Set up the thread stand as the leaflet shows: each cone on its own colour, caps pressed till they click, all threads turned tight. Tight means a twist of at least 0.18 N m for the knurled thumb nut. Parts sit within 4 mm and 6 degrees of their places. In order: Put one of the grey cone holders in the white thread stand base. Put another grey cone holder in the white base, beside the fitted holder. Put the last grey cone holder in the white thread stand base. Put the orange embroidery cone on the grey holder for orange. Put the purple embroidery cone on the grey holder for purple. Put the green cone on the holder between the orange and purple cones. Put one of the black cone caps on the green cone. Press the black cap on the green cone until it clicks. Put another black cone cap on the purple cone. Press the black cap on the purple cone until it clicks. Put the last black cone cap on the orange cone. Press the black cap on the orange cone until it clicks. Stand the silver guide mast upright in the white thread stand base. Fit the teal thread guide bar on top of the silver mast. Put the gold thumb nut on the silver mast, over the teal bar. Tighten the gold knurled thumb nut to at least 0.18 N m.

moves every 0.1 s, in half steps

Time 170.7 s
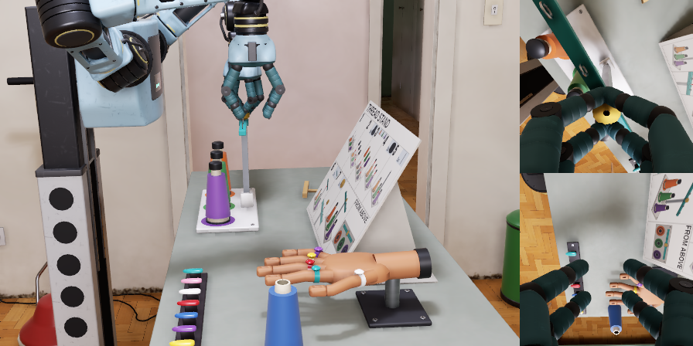C516 R498551536500600500600500503032t518476631i519524631m481524631r481476631e425506515 L491568622500600500583500444000t520501627i519495628m481498629r481504629e478490694

L500498503500648500500
L500498503500648500500
L497498502500650500500
L497498502500650500500e524538510
L497498502498650501500i500527481
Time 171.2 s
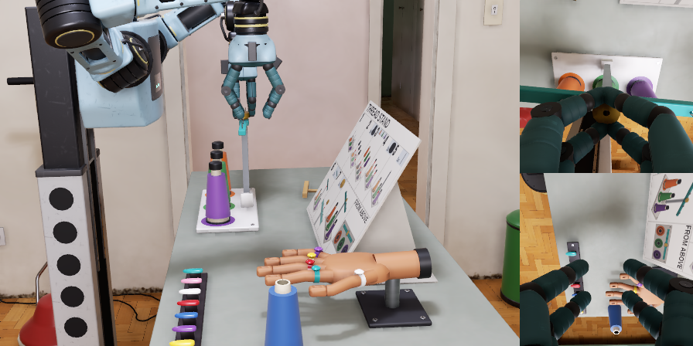C516 R499551536500600500600500503032t518476631i519524631m481524631r481476631e425506515 L491568622499600501498501400000t520501627i519495628m481498629r481505630e483498697

L497498502498648501500
L497498502498648501500r500469477
L498498501499648498500e515532504
L498498501499648498500
L497498502500650500500
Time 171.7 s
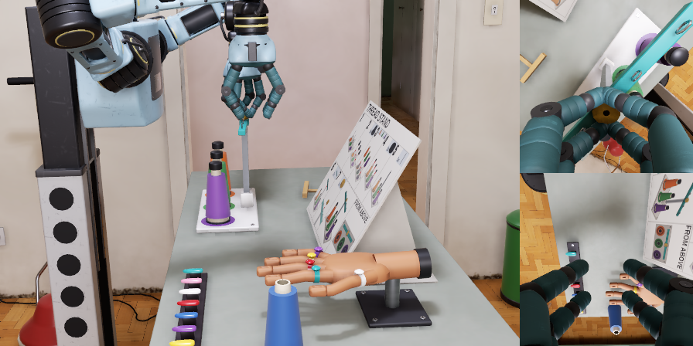C516 R499551536500600500600500503032t518476631i519524631m481524631r481476631e425506515 L491568622500600500416500446000t520501627i519495628m481498629r481505630e487504698

L497498502500650500500
L497498502500650500500
L497498502500648500500e510528500
L498498501500646500500
L497498502500636500500
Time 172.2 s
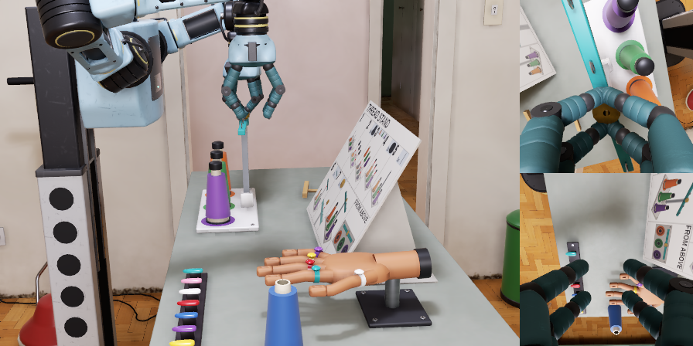C516 R499551536500600500600500503032t518476631i519524631m481524631r481476631e425506515 L491568622500600501408500540000t520501627i519495628m481498629r481505630e489510699

L498498501500620500500
L497500502500582500500
L498498501500546500500
Lt499488493i500524484m500528480r500472481
Lt499491496i500518489m500523486r500478486
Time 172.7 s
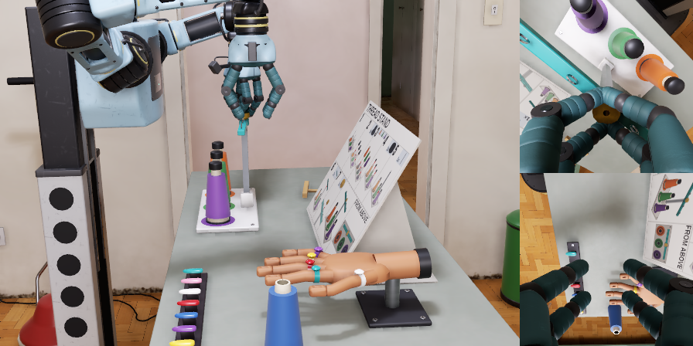C516 R499551536500600500600500503032t518476631i519524631m481524631r481476631e425506515 L491568622500600500434500575000t520501627i519495628m481498629r481505630e490514699

hold
L497498502
Li500519489m500523485r500477486
hold
Lt499490495
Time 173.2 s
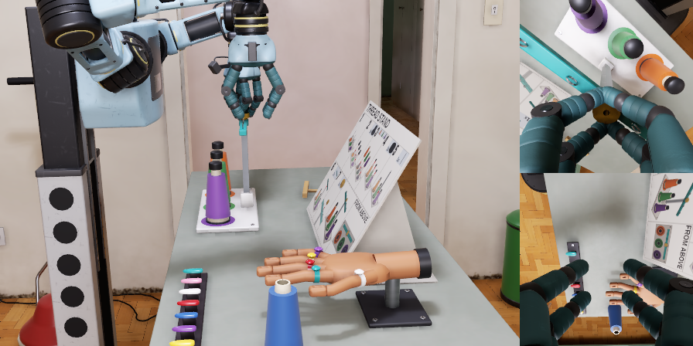C516 R499551536500600500600500503032t518476631i519524631m481524631r481476631e425506515 L491568622500600500435500576000t520501628i519495628m481498630r481505630e490514699

L496498505
hold
Lr500476486
Lt499490494
hold
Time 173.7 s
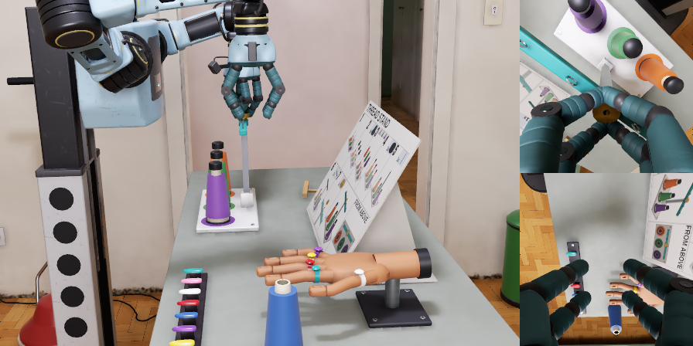C516 R499551536500600500600500503032t518476631i519524631m481524631r481476631e425506515 L491568623500600500435500576000t520501628i519495629m481498630r481505630e490514699

Lm500524484r500476485
hold
Li500520488
hold
Lt499492496i500517490m500521487r500479487
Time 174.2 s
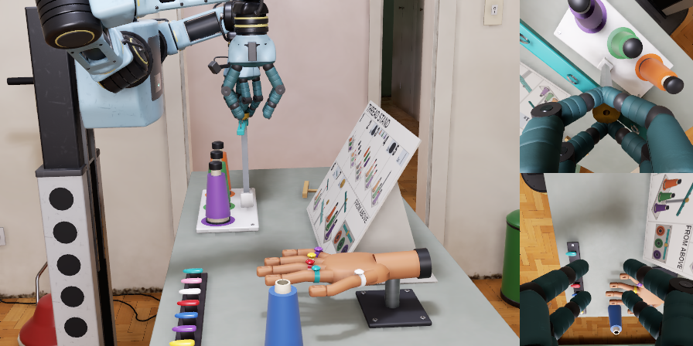C516 R499551536500600500600500503032t518476631i519524631m481524631r481476631e425506515 L491568623500600500435500576000t520500628i519494629m481498630r481505630e490514699

L498496501t499501499i500507496m500508494r500491494
Lt499512503i500494501m500492500r500506500
Lt499515503i500489502m500486501r500511501
Lt499516504i500487503m500484502r500512502
Li500489502m500486501
